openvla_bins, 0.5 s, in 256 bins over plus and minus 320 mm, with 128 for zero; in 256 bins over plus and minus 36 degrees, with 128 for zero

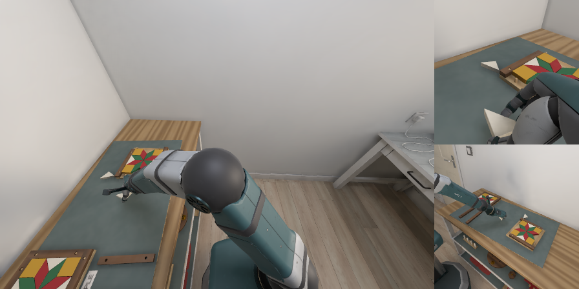R -404 219 632, -47 80 38, -39 -57 72, 19, tips 15 22 124, 15 68 125, 7 43 71. Base. Camera 680, 0 -71 -71

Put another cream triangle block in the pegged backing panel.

121 88 168 113 163 155 10 128 128 128 128 129 128 128 128 128 128 128 128
